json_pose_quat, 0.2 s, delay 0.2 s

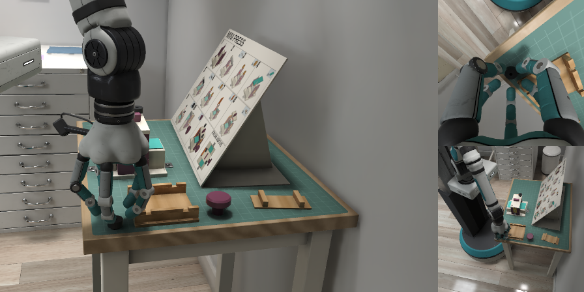R 429 -184 40, 0 0 -100, 95 30 0, 40, tips 0 -28 146, 27 -9 146, 17 22 146, -17 23 146, -26 -8 146. Base. Camera 593 -854 411, -1 94 -35, 100 3 7
{"arm": {"position": [0.429, -0.184, 0.040], "rotation": [0.002, -0.590, -0.807, 0.000], "gripper": 0.040, "thumb": [0.000, -0.028, 0.146], "index": [0.027, -0.009, 0.146], "middle": [0.017, 0.022, 0.146], "ring": [-0.017, 0.023, 0.146], "little": [-0.026, -0.008, 0.146]}, "base": [0.000, 0.000, 0.000]}

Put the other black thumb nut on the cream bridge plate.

{"arm": {"position": [0.429, -0.184, 0.017], "thumb": [0.000, -0.027, 0.146], "middle": [0.017, 0.023, 0.146], "little": [-0.027, -0.008, 0.146]}}
